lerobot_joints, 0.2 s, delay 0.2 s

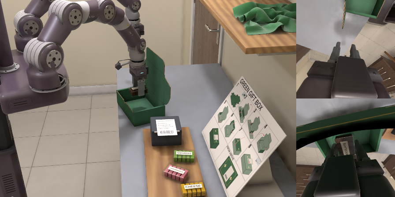R joints -26 44 40 58 -1 37 28, 481 14 970, 0 -1 -100, -1 -100 1, 56. L joints 4 44 11 77 1 48 -95, 543 217 1090, -1 -1 -100, -100 1 1, 34. Torso joints 871. Base. Camera -74 -1398 1768, 34 80 -49, 92 -40 -2
{"right_j1.pos": -26.1, "right_j2.pos": 44.4, "right_j3.pos": 40.3, "right_j4.pos": 57.8, "right_j5.pos": -0.9, "right_j6.pos": 37.4, "right_j7.pos": 27.5, "right_grip.pos": 59, "left_j1.pos": 3.5, "left_j2.pos": 43.7, "left_j3.pos": 11.2, "left_j4.pos": 77.5, "left_j5.pos": 0.7, "left_j6.pos": 48.0, "left_j7.pos": -94.7, "left_grip.pos": 36, "t1.pos": 871.1, "forward.pos": 0.0, "left.pos": 0.0, "turn_left.pos": 0.0}

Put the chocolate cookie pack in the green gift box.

{"right_j1.pos": -29.9, "right_j2.pos": 61.2, "right_j3.pos": 35.6, "right_j4.pos": 46.5, "right_j5.pos": -0.2, "right_j6.pos": 36.4, "right_j7.pos": 30.6, "right_grip.pos": 56, "left_j1.pos": 3.5, "left_j2.pos": 43.7, "left_j3.pos": 11.2, "left_j4.pos": 77.5, "left_j5.pos": 0.8, "left_j6.pos": 48.0, "left_j7.pos": -94.7, "left_grip.pos": 36, "t1.pos": 871.2, "forward.pos": 0.0, "left.pos": -0.1, "turn_left.pos": 0.0}
